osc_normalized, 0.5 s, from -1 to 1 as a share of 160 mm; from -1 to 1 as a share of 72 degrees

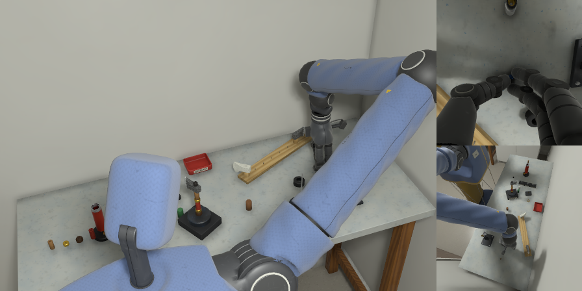R 611 -674 22, -7 -2 -100, -98 19 6, 0, tips 0 -9 176, 15 13 179, -15 7 177. Base. Camera -548 7 1211, 74 -21 -64, -32 -95 -5

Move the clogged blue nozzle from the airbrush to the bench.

[0.000, 0.000, 0.000, 0.000, 0.000, 0.000, 0.75, 0.000, -0.082, 0.005, 0.000, 0.059, -0.001, 0.000, 0.058, 0.005, 0.000, 0.000, 0.000]
